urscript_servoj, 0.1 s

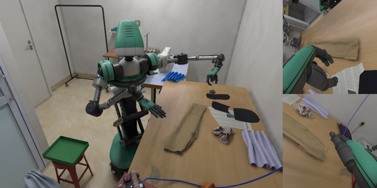R joints 47 32 -40 125 41 -83 25, 466 -32 1004, 12 9 -99, 81 56 15, 30, tips 56 104 74, 27 144 97, 4 154 102, -18 145 98, -40 123 85. L joints 78 88 -59 57 114 -107 -135, 367 634 1045, 37 10 -93, 21 96 18, 37, tips 15 -20 124, 23 -73 125, 6 -73 125, -10 -40 66, -21 -39 60. Torso joints 267. Base. Camera 1289 -510 1731, -77 38 -51, 45 89 -1
servoj([0.8125, 0.5645, -0.6907, 2.1735, 0.7149, -1.4522, 0.4298]) # right
rq_move(177) # right
set_thumb([0.056, 0.104, 0.074]) # right
set_index([0.027, 0.144, 0.097]) # right
set_middle([0.004, 0.154, 0.102]) # right
set_ring([-0.018, 0.145, 0.098]) # right
set_little([-0.040, 0.123, 0.085]) # right
servoj([1.3669, 1.5433, -1.0314, 0.9891, 1.9958, -1.8634, -2.3606]) # left
rq_move(156) # left
set_thumb([0.015, -0.020, 0.124]) # left
set_index([0.023, -0.073, 0.125]) # left
set_middle([0.006, -0.073, 0.125]) # left
set_ring([-0.010, -0.040, 0.066]) # left
set_little([-0.021, -0.039, 0.060]) # left
set_torso([0.267])
set_base([0.000, 0.000, 0.0000])

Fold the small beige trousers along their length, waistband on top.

servoj([0.8136, 0.5614, -0.6863, 2.1769, 0.7151, -1.4580, 0.4294]) # right
servoj([1.1386, 1.4957, -0.8495, 1.0014, 2.0599, -1.7987, -2.2661]) # left
rq_move(154) # left
set_index([0.024, -0.073, 0.126]) # left
set_middle([0.006, -0.074, 0.126]) # left
set_ring([-0.010, -0.041, 0.066]) # left
set_base([0.000, 0.000, -0.0003])
